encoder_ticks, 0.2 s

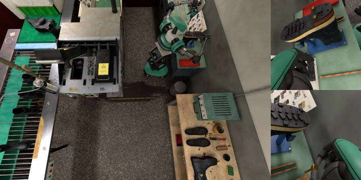R joints 130 75 -96 121 95 -73 23, 459 -227 1104, 0 0 -100, 91 42 0, 3, tips 18 33 106, 18 56 108, 7 45 62, -10 43 56, -22 42 51. L joints 126 53 -96 84 124 -94 -53, 492 241 1125, -1 24 -97, -2 97 24, 71, tips 15 12 123, 15 -104 124, 6 -43 74, -10 -40 66, -21 -39 59. Torso joints 227. Base. Camera -930 -908 2448, 11 25 -96, 93 -38 1
3524,2903,955,3420,3132,1222,2313,3,18,33,106,18,56,108,7,45,62,-10,43,56,-22,42,51,3482,2652,951,3003,3464,976,1444,71,15,12,123,15,-104,124,6,-43,74,-10,-40,66,-21,-39,59,227,0,0,2048

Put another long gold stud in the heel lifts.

3572,2828,973,3421,3163,1187,2396,0,17,34,105,19,50,104,7,45,62,-10,43,56,-22,42,51,3482,2653,951,3003,3464,976,1444,71,15,12,123,16,-105,124,6,-43,74,-10,-40,66,-21,-40,59,228,0,0,2048
